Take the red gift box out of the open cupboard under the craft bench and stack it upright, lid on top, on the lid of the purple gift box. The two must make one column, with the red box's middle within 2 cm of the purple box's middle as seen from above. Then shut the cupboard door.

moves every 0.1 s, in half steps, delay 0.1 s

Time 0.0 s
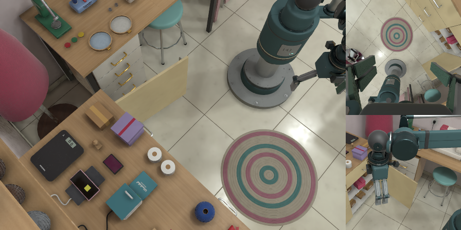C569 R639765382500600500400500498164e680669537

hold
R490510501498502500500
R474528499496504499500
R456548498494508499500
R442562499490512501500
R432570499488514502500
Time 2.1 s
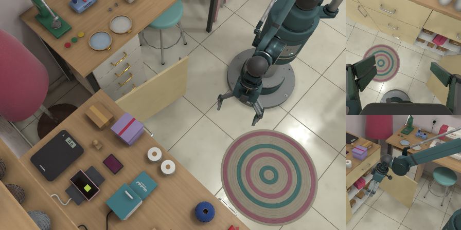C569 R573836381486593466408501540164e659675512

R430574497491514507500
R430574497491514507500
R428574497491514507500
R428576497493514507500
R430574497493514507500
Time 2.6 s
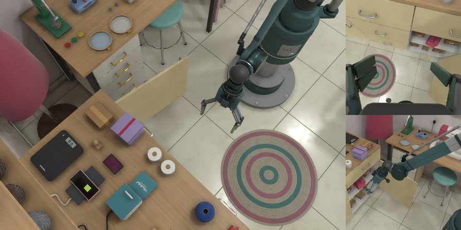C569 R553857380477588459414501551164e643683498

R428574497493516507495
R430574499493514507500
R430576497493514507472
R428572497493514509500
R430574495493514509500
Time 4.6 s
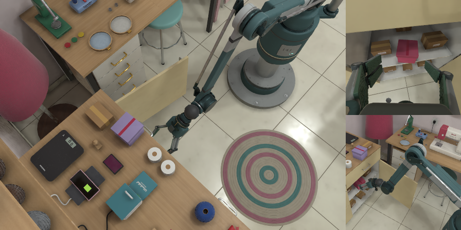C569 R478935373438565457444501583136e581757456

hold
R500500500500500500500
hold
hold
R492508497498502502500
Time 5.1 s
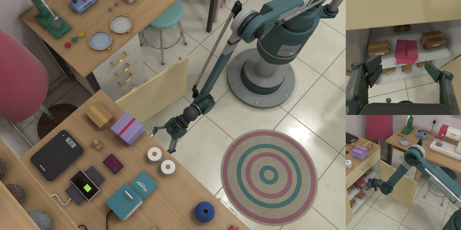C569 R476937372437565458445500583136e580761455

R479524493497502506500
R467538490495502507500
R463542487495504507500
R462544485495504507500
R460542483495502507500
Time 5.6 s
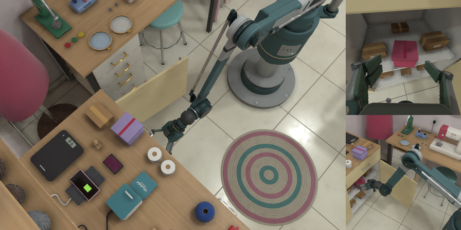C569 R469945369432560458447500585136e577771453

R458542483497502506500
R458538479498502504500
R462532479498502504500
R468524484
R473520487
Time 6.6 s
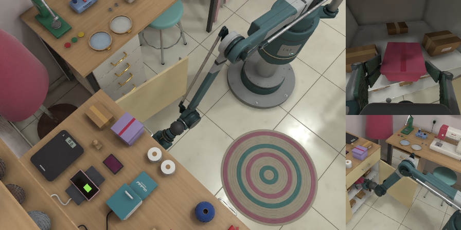C569 R451960360429556457448500586136e571795450

hold
hold
R500500498500500500475
hold
R500500500
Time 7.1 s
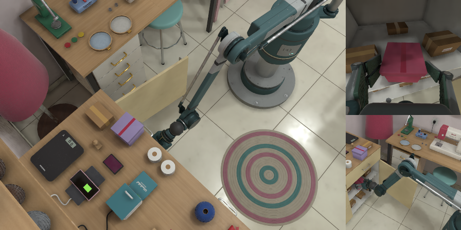C569 R451960360429556457448500586136e571796450

hold
hold
R504494502
R509486505500500500496
R511482505
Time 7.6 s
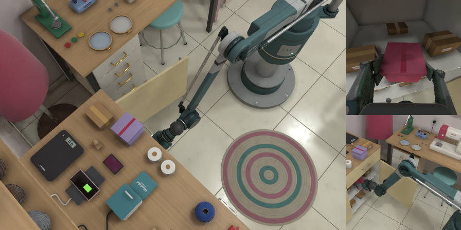C569 R452959361429556457448500586113e571795450

R509484505
R507490505
R504496502
hold
hold
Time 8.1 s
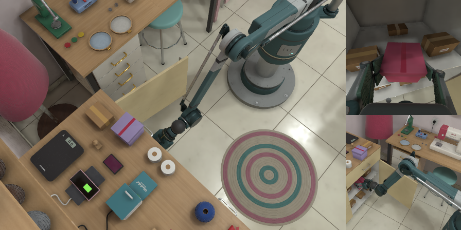C569 R453956362429556457448500586113e572792450

R510486515500498500500
R522472531500496500500
R529462540500494500500
R531462540500494500500
R533458543500494500500
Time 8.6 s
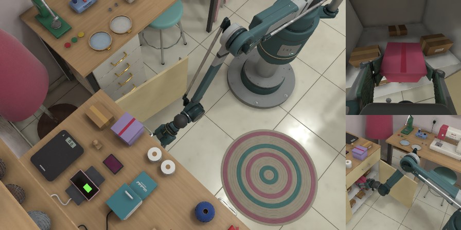C569 R458950368430555455446500584113e572784453

R534456547500494500500
R538450553500494498500
R543442560500492498500
R545436560502492500500
R543434560502492500500
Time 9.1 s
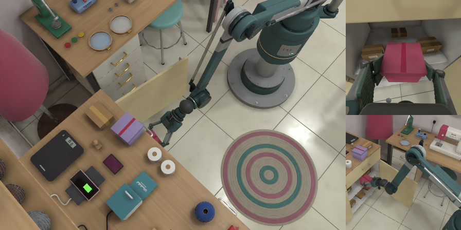C569 R469936383433555450440500580113e573766460

R541432558500492498500
R540426553500492500500
R538420549500492500500
R534412547500492500500
R529406542498492500500
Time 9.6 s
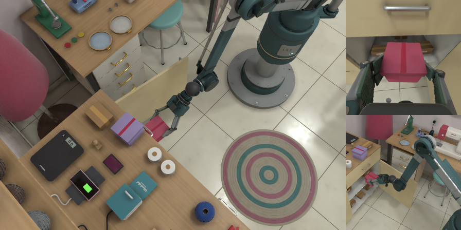C569 R480916398437556446435500576113e577744472

R526402536498494500500
R519398529498494502500
R513394522498494504500
R508394515498494504500
R505392511498496504500
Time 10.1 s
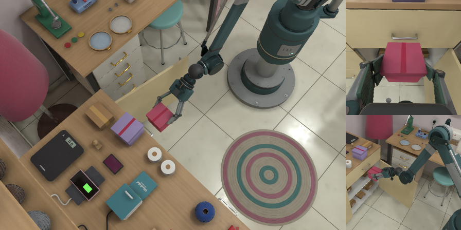C569 R486888406441557442430500571113e589719486

R498392504498496504500
R494390499498496504500
R492390497496496503500
R491392495496496503500
R483394488
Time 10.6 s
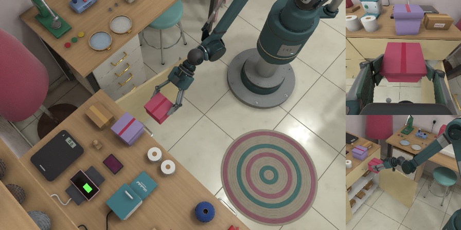C569 R485855407445558440427500568113e610695502

R480394485496498503500
R476394481496496503500
R471396476495496505500
R462402469495496505500
R454410462
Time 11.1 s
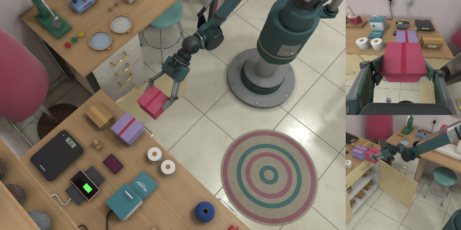C569 R479830402446558439425500566113e621687509

R442424450496496503500
R433440441
R426460436496498503500
R427476438495498505500
R440490450
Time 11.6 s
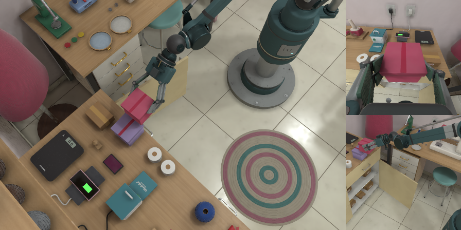C569 R462813388448558437423500564113e619689507

R462494465498498504500
R482496482
hold
hold
hold
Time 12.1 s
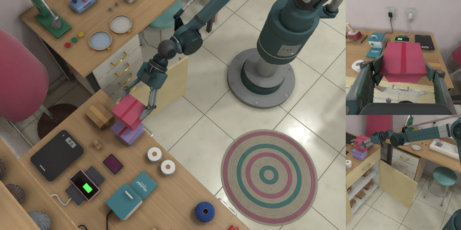C569 R455812382448556436422500563113e613694503

R498500500
R496502498
R486512484
R476522469
R471530460
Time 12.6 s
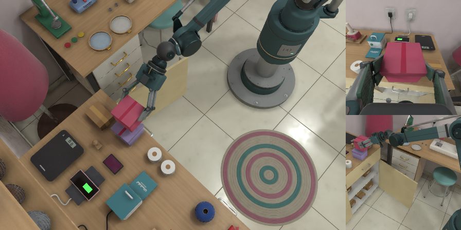C569 R453814379448556436422500563113e611695502

R472528464
R479528475
R489524489
R497520496
R498518498
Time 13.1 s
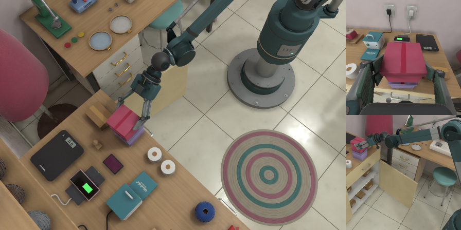C569 R447822372448556435422500563113e603703495

R500510500
hold
hold
R500502500
R500502500500500500523
hold
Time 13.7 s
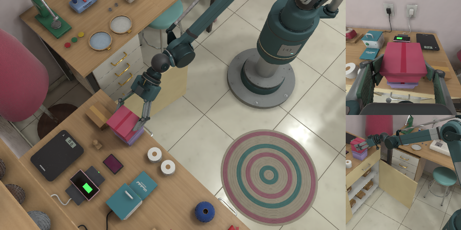C569 R447823372448556435422500563113e603703495

hold
hold
hold
hold
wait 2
R514488516
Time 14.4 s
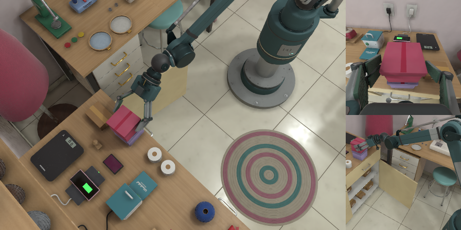C569 R447823372448556435422500563136e603703495

R528476534
R540466549
R541468556500500498494
R545468570502498498500
R544478580504498497460
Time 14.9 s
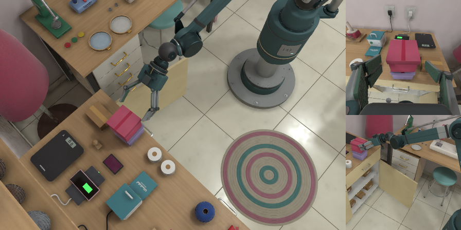C569 R456816384448556435422500563136e611695502

R541490590505496495500
R532506599507496493460
R523522602511494491460
R517534601513494492460
R510544598513494490460
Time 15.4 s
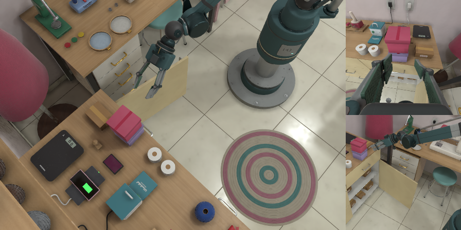C569 R466817410453562437420500560064e620686515

R508550596513494490471
R502554595516494488500
R500558593516494488500
R497562590517494490500
R497564590517494490500
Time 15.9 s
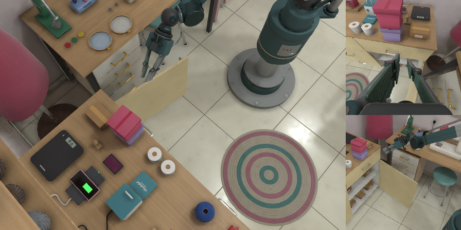C569 R467831436462572442416500555025e617686522

R495566588518494488500
R495568588518494488500
R493570584517494490500
R493570584517494490500
R494572582519492490500
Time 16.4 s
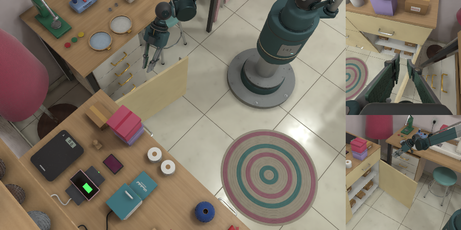C569 R466849459471581449413500550025e608691527

R496576582519492490500
R496578580517492490500
R494578576517492490500
R495582572517492490500
R499586570517492492500
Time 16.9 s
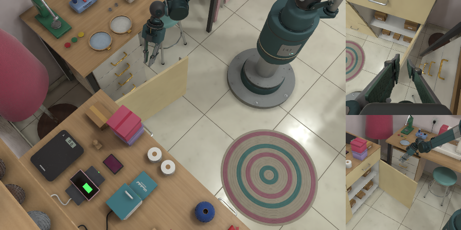C569 R465870481480589459410500543025e595699531

R502590567517492492500
R502592561517492492500
R504594551517490494500
R509596543515488494500
R512598534513488496500
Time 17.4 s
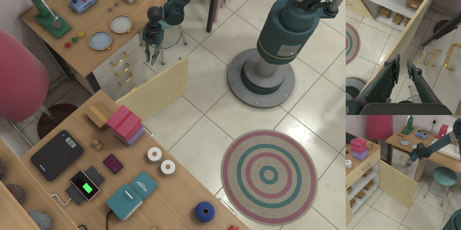C569 R466895497488594468406500535025e580711534

R515596522511490495500
R521594509511490495500
R524588499508490497500
R521568495506492497500
R513546496504494497500
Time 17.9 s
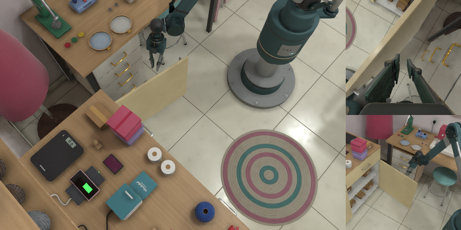C569 R472920501492596474403499526025e567725532

R506522497
hold
hold
R500500500
R502500498
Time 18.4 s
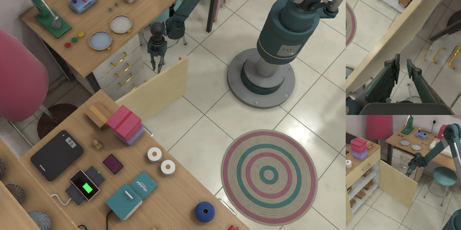C569 R473924500494597475403500524025e564729530

R510502485
R522502469
R534502456498502502500
R541500449496504501500
R547500435492508501500
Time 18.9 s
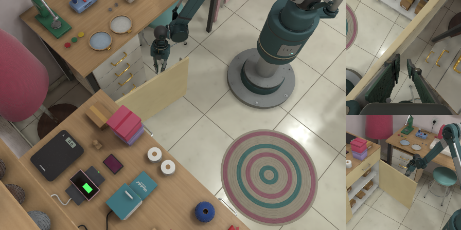C569 R479925493493596474403500525024e565728527

R554500422490510503500
R555498418490510503500
R551498416488510502500
R543500413488510502500
R538500410488510502500
